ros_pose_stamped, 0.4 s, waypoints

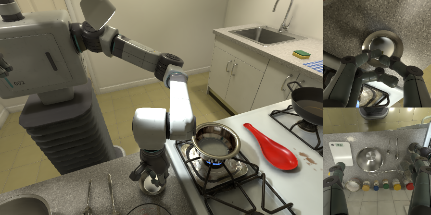R 490 34 417, 0 0 -100, 0 100 0, 126, tips 0 -75 146, 12 74 147, -12 74 147. L 576 342 32, 0 0 -100, -87 -49 0, 0, tips 0 12 138, 12 0 141, -12 22 98. Camera 843 288 535, -74 23 -63, 33 94 -4
right_pose: {position: {x: 0.4895, y: 0.0340, z: 0.4169}, orientation: {x: 0.000, y: -1.000, z: 0.001, w: 0.001}}
right_gripper: {position: 0.1261}
right_thumb: {thumb_x: 0.0000, thumb_y: -0.0749, thumb_z: 0.1456}
right_index: {index_x: 0.0115, index_y: 0.0736, index_z: 0.1467}
right_middle: {middle_x: -0.0115, middle_y: 0.0736, middle_z: 0.1467}
left_pose: {position: {x: 0.5762, y: 0.3418, z: 0.0318}, orientation: {x: 0.865, y: -0.503, z: 0.001, w: 0.001}}
left_gripper: {position: 0.0000}
left_thumb: {thumb_x: 0.0000, thumb_y: 0.0124, thumb_z: 0.1385}
left_index: {index_x: 0.0115, index_y: 0.0005, index_z: 0.1412}
left_middle: {middle_x: -0.0115, middle_y: 0.0216, middle_z: 0.0976}

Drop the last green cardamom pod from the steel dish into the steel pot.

right_pose: {position: {x: 0.4893, y: 0.0339, z: 0.4171}, orientation: {x: 0.000, y: -1.000, z: 0.001, w: 0.001}}
left_pose: {position: {x: 0.5743, y: 0.3592, z: 0.1174}, orientation: {x: 0.864, y: -0.503, z: -0.002, w: -0.003}}
left_thumb: {thumb_x: 0.0000, thumb_y: 0.0098, thumb_z: 0.1373}
left_index: {index_x: 0.0115, index_y: 0.0025, index_z: 0.1402}
left_middle: {middle_x: -0.0115, middle_y: 0.0216, middle_z: 0.0980}
